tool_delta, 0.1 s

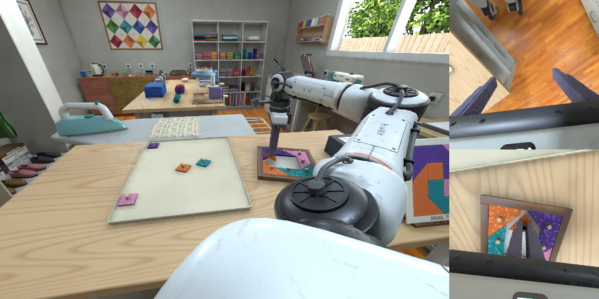R 186 358 605, 0 100 0, 14 0 99, 8. L -460 54 -101, 0 100 0, -37 0 -93, 128. Base. Head -68 30. Camera 417, 0 50 87, 100 0 0

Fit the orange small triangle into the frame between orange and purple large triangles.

R500500507500500500499 L500500500 B500500500
